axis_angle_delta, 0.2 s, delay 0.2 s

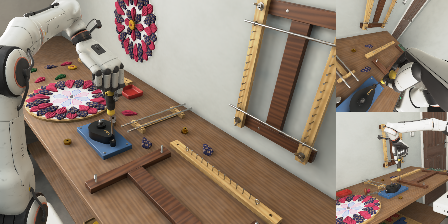R 460 225 1041, 5 -1 -100, 27 -96 3, 12, tips 23 43 176, 22 89 178, 9 64 89, -14 62 79, -31 59 72. Base. Camera -7 -596 1524, 58 64 -50, 76 -64 5

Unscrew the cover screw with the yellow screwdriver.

position: 0.0 0.0 -0.3; rotation: -0.10 0.14 -0.99 8.5; gripper: 0.0; thumb: 0.2 3.6 -1.4; index: 0.7 -3.6 -1.5; middle: 0.0 0.0 0.0; ring: 0.0 0.0 0.0; little: 0.1 -0.1 0.1
base: 0.0 0.0 0.0
